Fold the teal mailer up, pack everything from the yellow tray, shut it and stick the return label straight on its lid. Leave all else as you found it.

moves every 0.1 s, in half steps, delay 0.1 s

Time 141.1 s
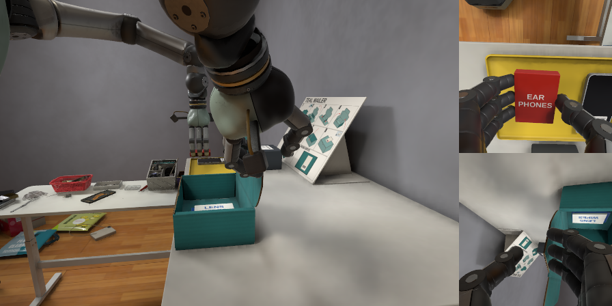C513 R515522337529569566405527514030t500475645i523523647m500523647r477523647e440439243 L474546464500600500493500600047t500533644i523468646m500468646r477469647e412441490

L504482390
L504484392500498500500
L506486391499498502500
L511488390498498501500
L518492393498498499500e558498432
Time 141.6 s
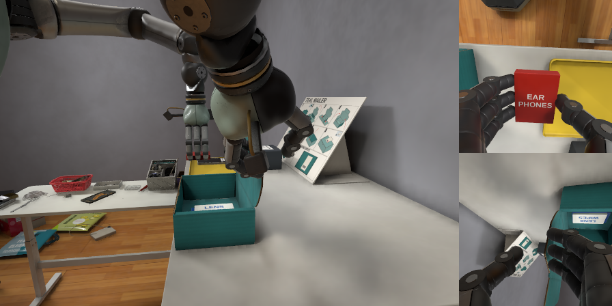C513 R515522337529569566405527514030t500475645i523523647m500523647r477523647e440439243 L476543434500600500491500600047t500533644i523468646m500468646r477469647e424439480

L522496394500498500500
L526496395500498500500
L526498395498498499500
L527498397498498499500
L528498396e543508407
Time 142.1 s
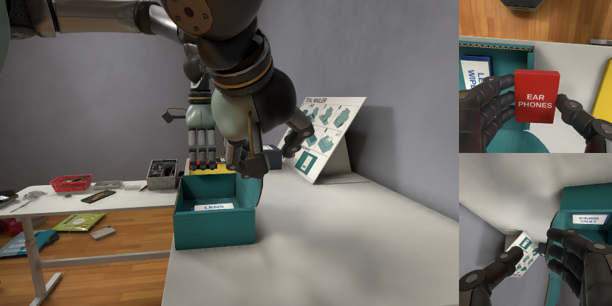C513 R515522337529569566405527514030t500475645i523523647m500523647r477523647e440439243 L483542406500600500489500599047t500533644i523468646m500468646r477469647e439440460

L526498401e536502402
L523498411e529506411
L517498430
L513498452
L503502478
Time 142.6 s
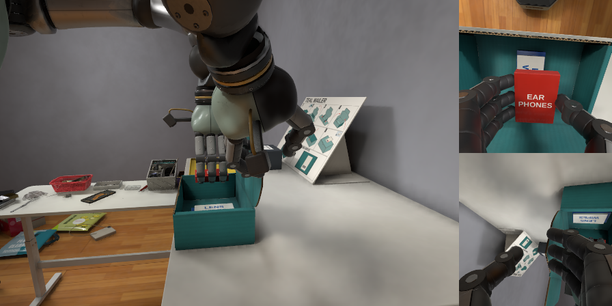C513 R515522336529569566405527514030t500475645i523523647m500523647r477523647e441438243 L490542382499600500489500599047t500533644i523468646m500468646r477469647e447441437

hold
hold
hold
L498526501
L498556499
